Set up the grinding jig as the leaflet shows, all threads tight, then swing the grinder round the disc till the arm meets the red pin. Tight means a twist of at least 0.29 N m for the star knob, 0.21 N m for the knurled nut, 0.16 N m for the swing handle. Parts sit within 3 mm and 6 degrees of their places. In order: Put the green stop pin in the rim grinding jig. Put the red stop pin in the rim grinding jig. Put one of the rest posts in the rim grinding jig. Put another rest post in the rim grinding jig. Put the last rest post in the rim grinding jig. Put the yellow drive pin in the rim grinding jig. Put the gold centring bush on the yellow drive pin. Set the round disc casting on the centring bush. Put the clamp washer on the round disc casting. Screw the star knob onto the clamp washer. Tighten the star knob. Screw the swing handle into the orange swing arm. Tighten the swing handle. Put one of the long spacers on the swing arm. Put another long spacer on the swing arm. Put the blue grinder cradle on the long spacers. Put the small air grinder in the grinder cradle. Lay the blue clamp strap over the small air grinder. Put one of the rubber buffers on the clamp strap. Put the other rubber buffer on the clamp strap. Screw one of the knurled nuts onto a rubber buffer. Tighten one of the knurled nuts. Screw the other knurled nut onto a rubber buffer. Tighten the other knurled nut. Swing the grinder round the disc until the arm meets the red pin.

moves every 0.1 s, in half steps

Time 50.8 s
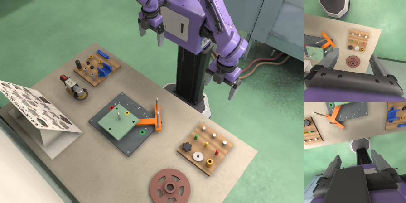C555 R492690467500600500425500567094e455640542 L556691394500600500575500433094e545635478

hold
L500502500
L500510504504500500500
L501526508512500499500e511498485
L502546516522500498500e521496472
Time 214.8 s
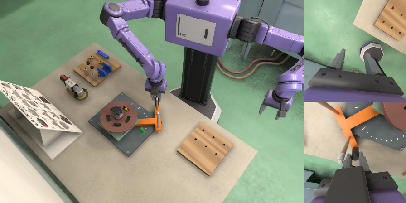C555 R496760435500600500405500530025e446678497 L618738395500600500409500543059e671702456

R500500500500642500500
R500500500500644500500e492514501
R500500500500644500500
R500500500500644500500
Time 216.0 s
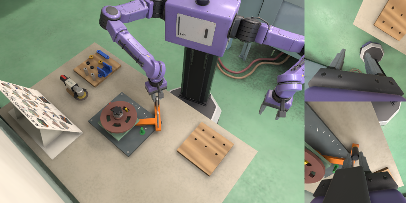C555 R496760435500600500595500531025e444683498 L618738395500600500409500543059e671702456

R500500500500644500500
R500500500500644500500
R500500500500644500500
R500500500500644500500
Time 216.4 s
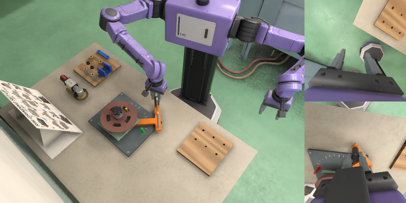C555 R496760435500600500587500450025e443686498 L618738395500600500409500543059e671702456

R500500500500644500500
R500500500500644500500
R500500500500644500500
R500500500500642500500
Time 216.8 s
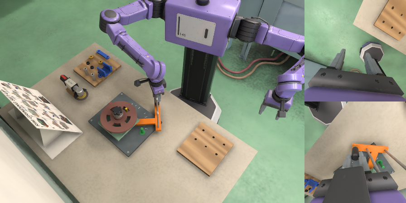C555 R496760435500600500521500402025e442688498 L618738395500600500409500543059e671702456

R500500500500642500500e494526501
R500500500500644500500
R500500500500644500500
R500500500500636498500
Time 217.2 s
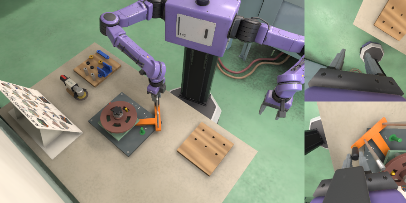C555 R496760435499600500441500419025e441692498 L618738395500600500410500543059e671702456

R500500500500596498500
R500500500500552500500
hold
R500500500500504500500
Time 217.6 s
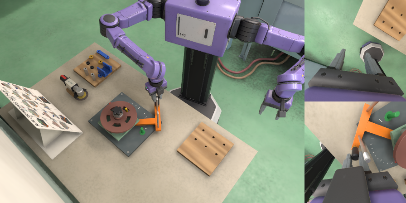C555 R496760435500600500413500451025e441694498 L618738395500600500409500543059e671702456

hold
hold
R500500500500454500512
R500500500500406500500
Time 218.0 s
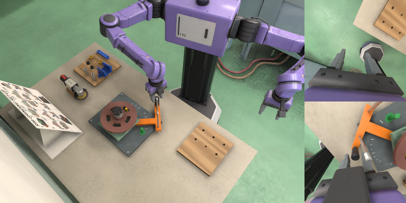C555 R496760435500600500415500448037e441694498 L618738395500600500409500543059e671702456

R500500500500368500500
R500500500500358500500
R500500500500356500500
R500500500500356498500
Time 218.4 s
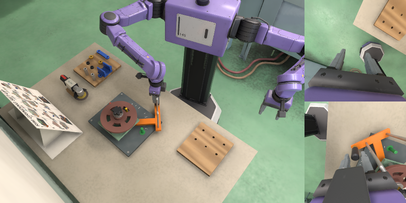C555 R496760435500600500488500401037e442690498 L618738395500600500409500543059e671702456

R498500500500356500500
R500498500500356500500
R500498502500356500500
R500498500500356500500
